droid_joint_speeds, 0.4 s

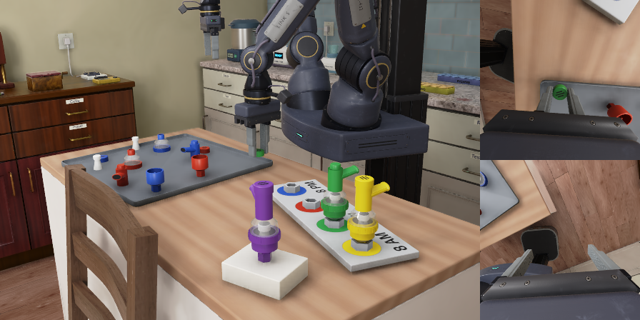R joints 11 -1 9 109 -21 72 4, 351 -295 236, 0 0 -100, 0 -100 0, 110. L joints 14 23 12 126 -42 38 147, 353 231 51, 1 0 -100, 91 42 0, 28. Torso joints 535. Base. Camera 707 1430 421, -24 -92 -30, -97 26 -3

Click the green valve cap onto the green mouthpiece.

[0.00, 0.00, 0.00, 0.00, 0.00, 0.00, 0.00, 0.00, 0.45, -0.42, -0.09, -0.21, 0.46, 0.29, -0.69, 0.83, 0.000, 0.000, 0.000, 0.000]
